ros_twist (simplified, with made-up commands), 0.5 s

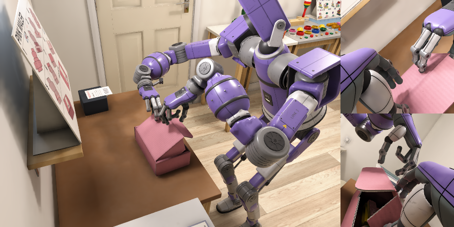R 523 -81 911, 9 62 -78, 11 77 63, 60, tips 15 10 124, 24 87 126, 6 82 126, -10 41 65. L 495 18 963, 1 -1 -100, -97 23 -2, 37, tips 15 -20 124, 23 -73 125, 6 -73 125, -10 -41 66. Base. Camera 830 690 1538, -35 -73 -59, -91 41 2

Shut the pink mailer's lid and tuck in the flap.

right_twist: {linear: {x: 0.000, y: 0.000, z: 0.000}, angular: {x: 0.00, y: 0.00, z: 0.00}}
right_gripper: {position: 0.058}
right_thumb: {thumb_x: 0.000, thumb_y: 0.000, thumb_z: 0.000}
right_index: {index_x: 0.000, index_y: 0.000, index_z: 0.000}
right_middle: {middle_x: 0.000, middle_y: 0.000, middle_z: 0.000}
right_ring: {ring_x: 0.000, ring_y: 0.000, ring_z: 0.000}
left_twist: {linear: {x: -0.011, y: -0.028, z: -0.050}, angular: {x: 0.00, y: 0.00, z: 0.16}}
left_gripper: {position: 0.037}
left_thumb: {thumb_x: 0.000, thumb_y: 0.000, thumb_z: 0.000}
left_index: {index_x: 0.000, index_y: 0.000, index_z: 0.000}
left_middle: {middle_x: 0.000, middle_y: 0.000, middle_z: 0.000}
left_ring: {ring_x: 0.000, ring_y: 0.000, ring_z: 0.000}
cmd_vel: {linear: {x: 0.000, y: 0.000}, angular: {z: 0.000}}
